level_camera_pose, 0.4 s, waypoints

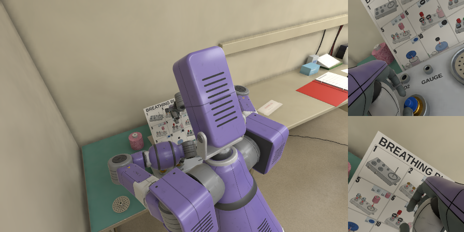R -42 699 867, 1 100 0, -34 1 94, 13, tips 17 27 107, 17 67 107, 7 44 74, -10 40 66. L -39 828 673, -2 100 2, 65 3 -76, 13, tips 18 -27 107, 18 -65 108, 6 -44 68, -10 -41 61. Base. Camera 910, -4 61 79, 100 7 0
R489675467501600500466501594013t500500500i500500500m500500500r500500500 L490707418498600502565503424013t500500500i500500500m500500500r500500500 B500500500

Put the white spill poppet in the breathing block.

R490675467501600499465501594013t500499501r500500499 L490704418498600502565503424012t500501500i500499500m500501505r500500504 B499500500
